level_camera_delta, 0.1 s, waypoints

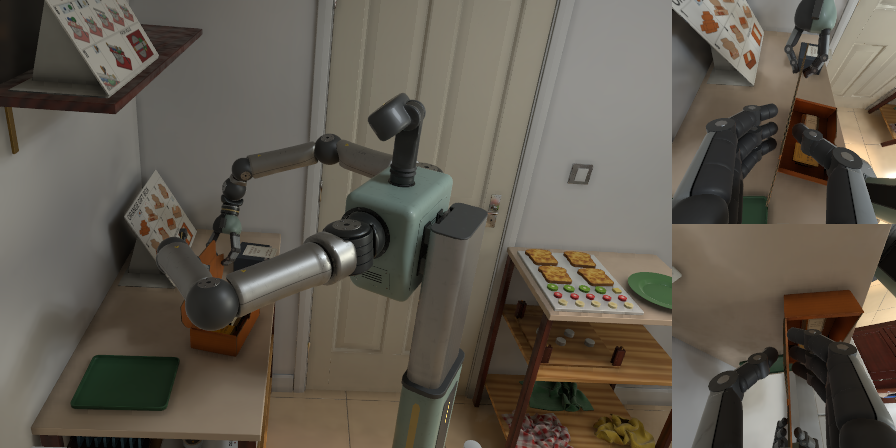R -293 960 1634, -10 86 -50, 98 0 -19, 12, tips 0 -16 145, 23 13 147, 0 14 147, -23 16 146. L -337 870 1416, 0 60 80, 100 -1 1, 15, tips 0 18 145, 23 -16 146, 0 -15 147, -23 -15 147. Base. Camera 1972, 4 44 90, 100 -8 0

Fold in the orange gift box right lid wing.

R500499501501499499491t500505500i500494500m500495500r500496500 L500500500500500500492t500496500i500505500m500505500r500505500 B500501499
